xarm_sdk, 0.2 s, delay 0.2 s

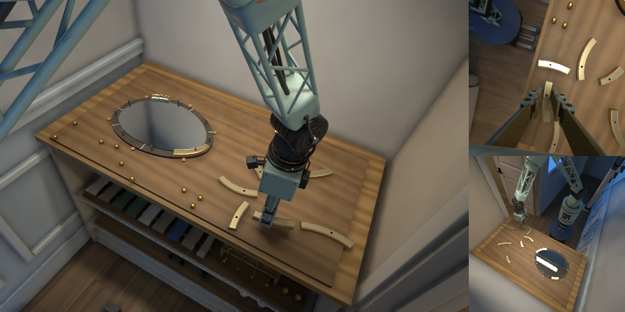R 654 -385 90, 1 0 -100, 99 17 1, 25. Base. Camera 168 -455 817, 63 25 -73, 47 -88 10
arm.set_servo_cartesian([654.5, -385.3, 90.1, 179.6, 0.2, 99.7])
arm.set_gripper_position(122)
base.move(0.0, 0.0, 0.0)

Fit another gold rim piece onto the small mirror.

arm.set_servo_cartesian([669.0, -289.7, 98.9, 179.9, -0.1, 99.8])
arm.set_gripper_position(74)
base.move(0.0, -0.1, 0.0)
